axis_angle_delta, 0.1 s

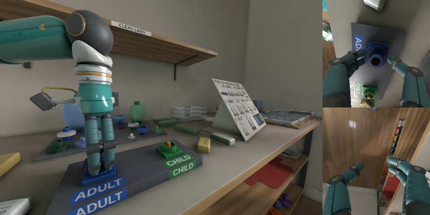R 431 -337 127, 0 0 -100, 55 84 0, 56, tips 0 -37 146, 12 36 147, -12 36 147. L 352 203 58, 0 0 -100, 65 76 0, 48, tips 0 33 146, 12 -32 147, -12 -32 147. Base. Camera 181 24 183, 96 26 -11, 26 -97 0

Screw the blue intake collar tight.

right position: 0.0 0.0 0.0; gripper: 5.6; thumb: 0.0 0.0 0.0; index: 0.0 0.0 0.0; middle: 0.0 0.0 0.0
left rotation: 0.00 0.00 -1.00 26.0; gripper: 3.3; thumb: 0.0 -0.8 -0.2; index: 0.0 0.6 -0.1; middle: 0.0 0.5 -0.1
base: 0.0 0.0 0.0
